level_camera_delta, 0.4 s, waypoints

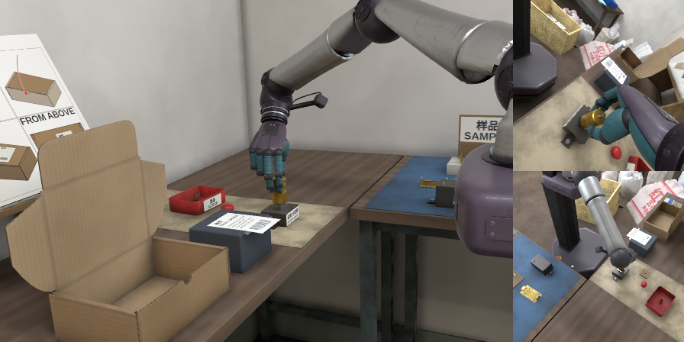R 27 345 1200, 0 100 -1, -26 -1 -97, 29, tips 15 20 124, 23 65 126, 6 64 125, -10 40 66, -22 39 60. Base. Camera 431, -1 25 97, 100 6 0

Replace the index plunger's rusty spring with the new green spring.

R500501500500521500480t503533490i498484495m500486494r500500495l502500495 B500500500
